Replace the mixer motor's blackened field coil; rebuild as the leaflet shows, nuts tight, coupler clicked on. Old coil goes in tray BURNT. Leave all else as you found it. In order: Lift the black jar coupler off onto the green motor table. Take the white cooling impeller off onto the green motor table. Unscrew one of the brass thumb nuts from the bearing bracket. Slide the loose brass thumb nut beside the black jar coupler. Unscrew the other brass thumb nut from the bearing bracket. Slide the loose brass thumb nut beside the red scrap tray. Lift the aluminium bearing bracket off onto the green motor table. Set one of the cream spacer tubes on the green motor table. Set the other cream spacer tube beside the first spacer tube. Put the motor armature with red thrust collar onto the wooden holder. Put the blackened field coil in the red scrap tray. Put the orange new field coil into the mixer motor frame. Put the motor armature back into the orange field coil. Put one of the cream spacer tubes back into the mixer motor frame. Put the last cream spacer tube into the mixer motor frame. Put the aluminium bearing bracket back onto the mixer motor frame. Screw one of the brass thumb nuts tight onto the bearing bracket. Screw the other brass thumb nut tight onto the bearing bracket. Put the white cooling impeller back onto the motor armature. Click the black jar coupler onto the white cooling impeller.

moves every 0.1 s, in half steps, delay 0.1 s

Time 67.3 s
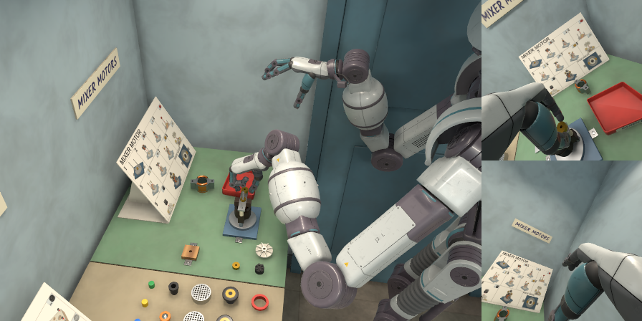C539 R537684571443582510425444535119t521486652i530630654m506630654e643753576 L509756529500600500599500485014t522466653i523417655m509445593e561739418

L498500456
L471500456
L459502484i500505499
L469498528
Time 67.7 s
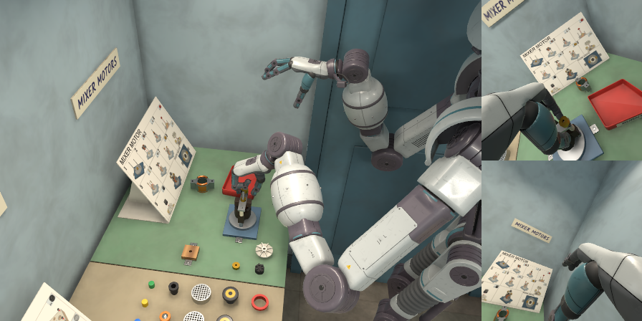C539 R537684571443582510425444535119t521486652i530630654m506630654e643753576 L507757523500600500599500485015t522466653i523417655m509445593e561737412

L495500559
L530502548
L544500515t506494500
L532500468e511500462
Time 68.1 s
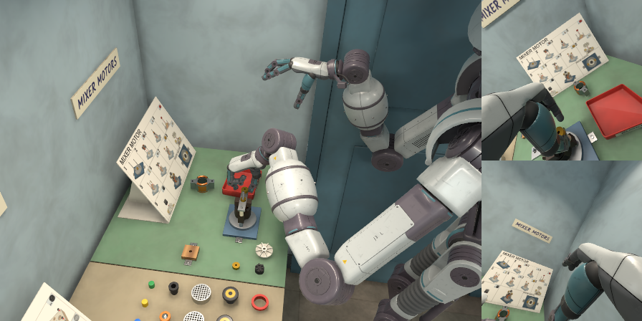C539 R537684572443582510425444536119t521486652i530630654m506630654e643753576 L508757531500600500599500485016t521468653i523418655m509445593e561739419

L503500440t500499500e507486440
L470500452i500501500
L456502487
L470500533
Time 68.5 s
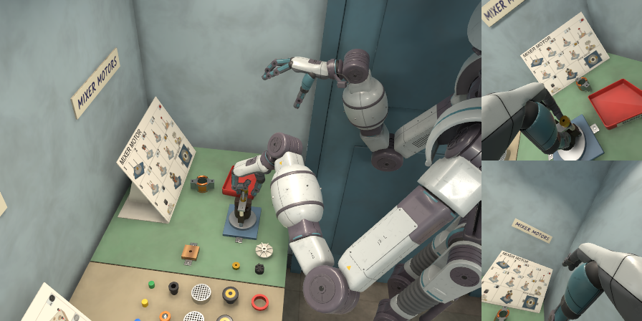C539 R537684571443581510425443535119t521486652i530630654m506630654e643753576 L507757523500600500599500485015t522466653i523417655m509445593e561736412

L497500560
L530500546
L542498512t507494500
L530500467t503497500
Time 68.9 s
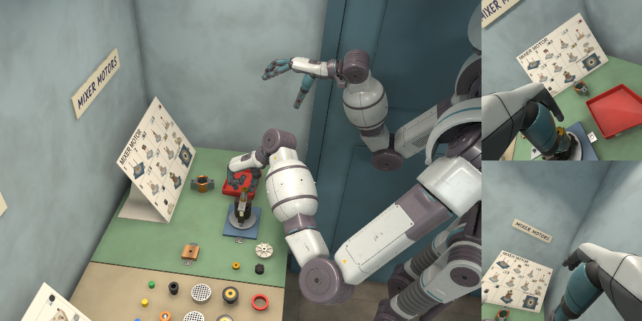C539 R537684572443582510426444536119t521486652i530630654m506630654e643753576 L508757531500600500599500485016t520468653i523418655m509445593e561739419

L505500441t501499500e507488442
L472500454t499500500
L456502487
L467498534
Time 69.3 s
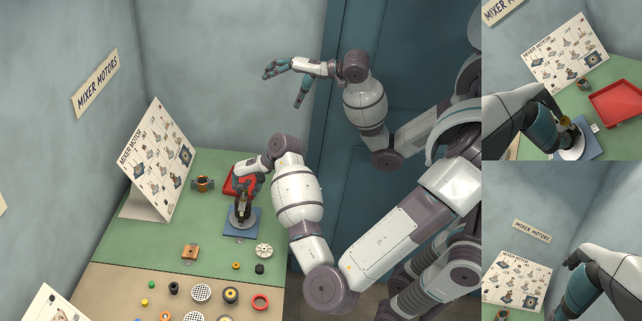C539 R537684571443582510425444535119t521486652i530630654m506630654e643753576 L507757523500600500599500485015t522466653i523417655m509445593e560737412

L497500560
L530500546
L542500512t507493499
L530500467t503497499
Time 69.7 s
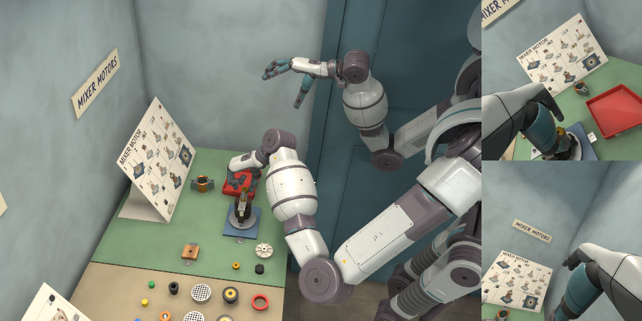C539 R537684572443582510426444536119t521486652i530630654m506630654e643753576 L508756531500600500599500485016t521468654i523418655m509445593e560739419

L505500441t501499500e509488440
L472498454t499500500
L456502485
L468500532t499500500
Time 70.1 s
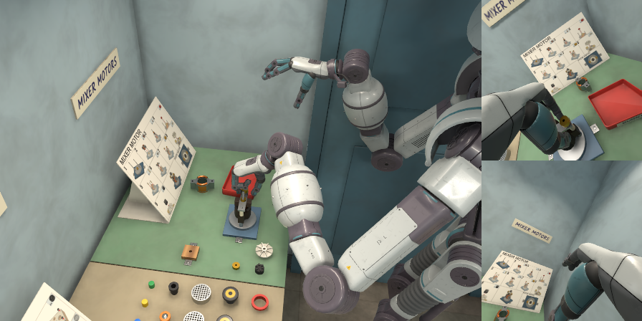C539 R537684571443581510425443535119t521486652i530630654m506630654e643753576 L507756523500600500599500485015t522466653i523417655m509445593e561737412

L497500560
L530500548
L544500513t507493500
L530500467t503497500
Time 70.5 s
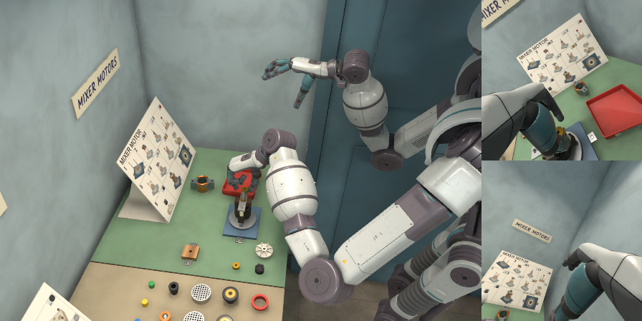C539 R537684572443582510426444536119t521486652i530630654m506630654e643753576 L508756531500600500599500485016t520468653i523418655m509445593e560739419

L503500440t501499500e507486440
L470498454t499500500
L456502485
L470500533
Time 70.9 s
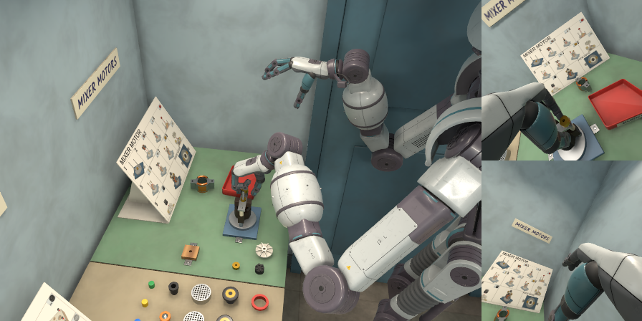C539 R537684571443582510425444535119t521486652i530630654m506630654e643753576 L507756523500600500599500485015t522466653i523417655m509445593e560736412

L497500560
L530498548t503499500
L544498515t507494499
L530500467
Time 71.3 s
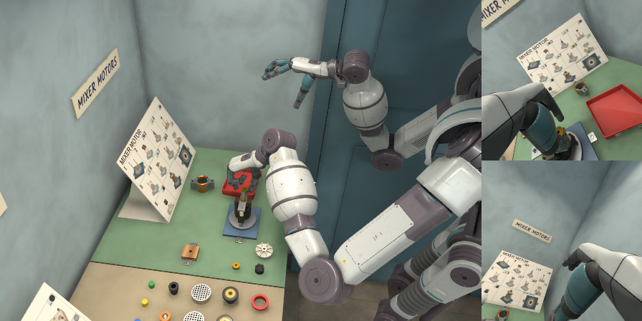C539 R537684572443582510426444536119t521486652i530630654m506630654e643753576 L508756531500600500599500485016t520468654i523418655m509445593e560739419

L503500440t501499500e509488440
L470500454t499500500
L456502485
L468500532
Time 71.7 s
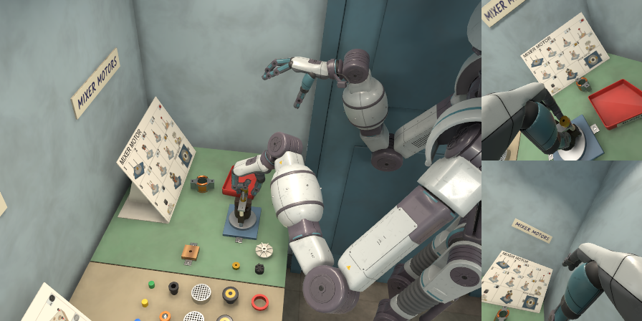C539 R537684571443581510425443535119t521486652i530630654m506630654e643753576 L507757523500600500599500485015t522466653i523417655m509445593e561737412

L497500560
L530500548t503498500
L544500513t507493500
L530500467e511498462
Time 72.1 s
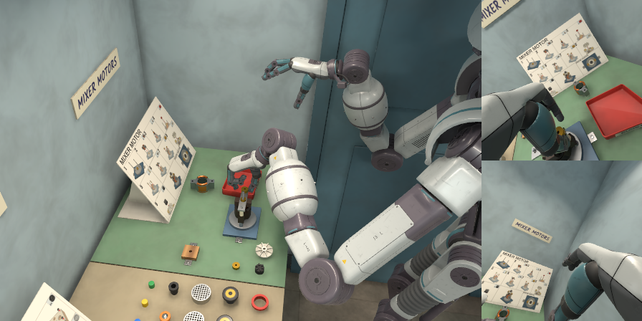C539 R537684572443582510425444536119t521486652i530630654m506630654e643753576 L508756531500600500599500485016t520468653i523418655m509445593e560739419

L505500441t501499500
L470498454t499500500
L458502486
L468498532
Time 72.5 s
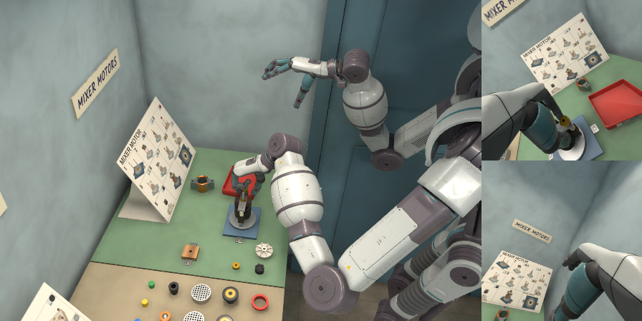C539 R537684571443582510425444535119t521486652i530630654m506630654e643753576 L507757523500600500599500485015t522466653i523417655m509445593e561737412

L497500560
L528500548
L544500513t507494499
L530500467e511498462
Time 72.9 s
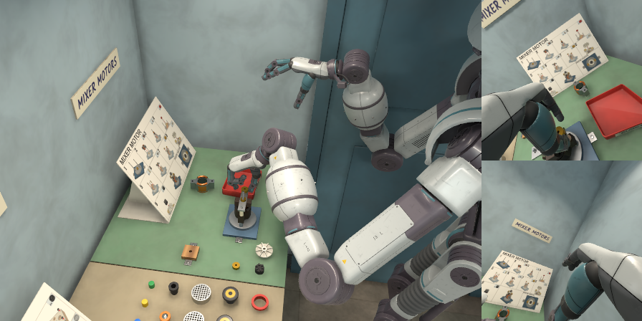C539 R537684572443582510425444536119t521486652i530630654m506630654e643753576 L508756531500600500599500485016t520468654i523418655m509445593e560739419

L505500441t501499500
L470498454
L458502488t499500500
L468500532
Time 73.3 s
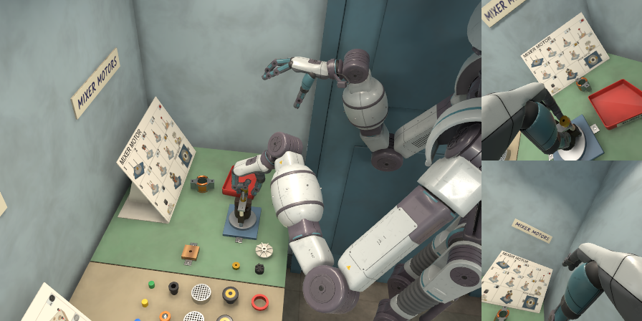C539 R537684571443582510425444535119t521486652i530630654m506630654e643753576 L507756523500600500599500485015t522466653i523417655m509445593e561737412

L494500557
L513498533t503498500
L516496494t506493500
L513498477t503496500
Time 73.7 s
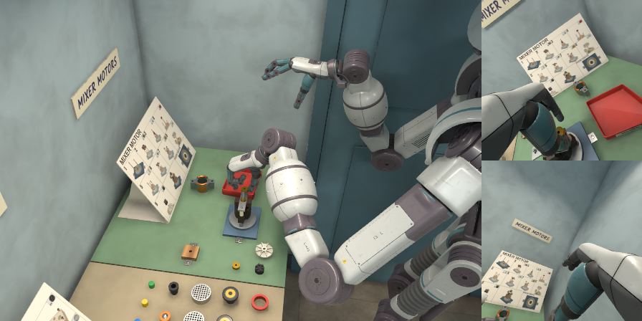C539 R537684572443582510426444536119t521486652i530630654m506630654e643753576 L506756530500600500599500485016t521468653i523418655m509445593e560738418

Lt501498500
Lt499500500
Lt499501500
hold
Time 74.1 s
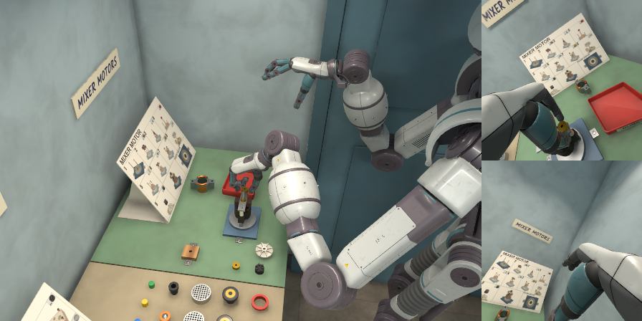C539 R537684571443582510426443535119t521486652i530630654m506630654e643753576 L507756527500600500599500485014t522466653i523418655m509445593e560738416

hold
L501498498t499496500i500503500
L499496498t500495500i501505500
Lt500495500
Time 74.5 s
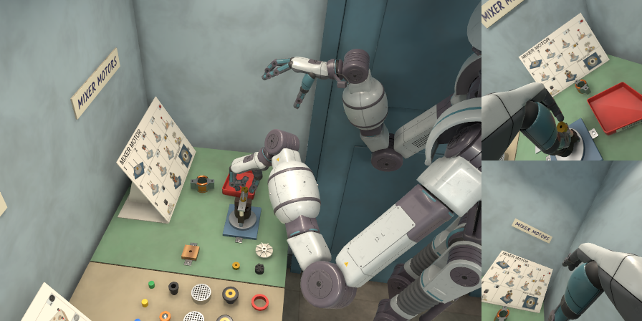C539 R537684571443582510425444536119t521486652i530630654m506630654e643753576 L507756527500600500599500485012t521465653i523419655m509445593e560738416

Lt500499500i500505500
Lt500498499i500501499
Lt501493498i501506498m500500499
Lt501487497i501510497m500501496
